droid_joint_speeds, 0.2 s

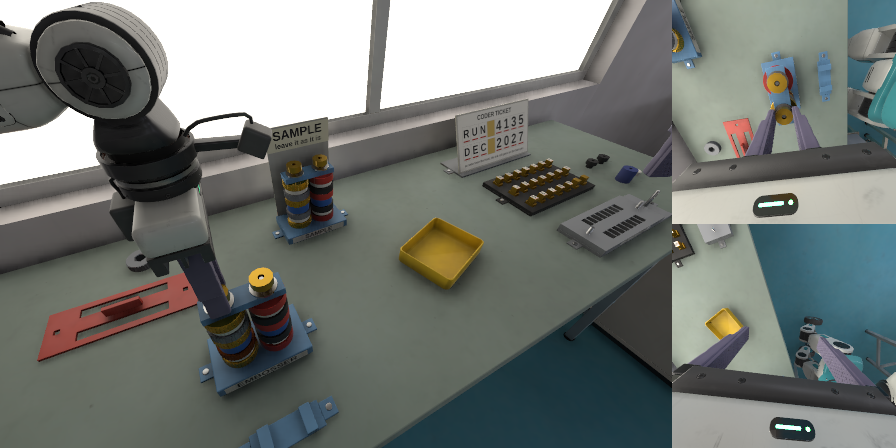R joints 158 68 -121 106 -57 115 -49, 328 -367 1172, 0 0 -100, -100 3 0, 128. L joints 105 37 -87 114 106 -96 -172, 381 126 1021, 0 0 -100, -94 -34 0, 31. Torso joints 351. Base. Head -4 41. Camera 154 -6 1328, 75 -6 -66, -8 -100 0

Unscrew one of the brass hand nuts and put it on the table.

[0.00, 0.01, 0.00, 0.01, 0.00, 0.00, 0.00, 0.00, 0.09, 0.00, -0.11, 0.00, 0.04, 0.08, 1.55, 0.84, 0.002, 0.000, 0.000, 0.00, 0.00, 0.00]
